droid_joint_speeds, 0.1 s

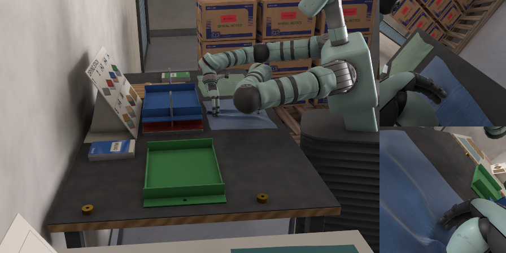R joints 95 26 -66 64 135 -82 -35, 557 69 838, 0 1 -100, -33 94 1, 56, tips 13 5 105, 18 73 105, 3 73 105. L joints 85 54 -68 133 83 -68 49, 392 5 838, 0 -1 -100, -33 95 -1, 56, tips 12 -5 105, 18 -73 106, 3 -73 105. Torso joints 138. Base. Camera 194 1610 1444, 27 -88 -39, -96 -28 -3

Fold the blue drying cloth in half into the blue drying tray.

[0.04, -0.03, -0.05, -0.01, -0.04, -0.06, 0.02, 0.31, 0.000, 0.000, 0.000, 0.000, 0.000, 0.000, 0.000, 0.000, 0.000, 0.08, -0.04, -0.04, 0.03, -0.01, -0.13, 0.19, 0.31, 0.000, 0.000, 0.000, 0.000, 0.000, 0.000, 0.000, 0.000, 0.000, 0.000, 0.000, 0.000, 0.00]
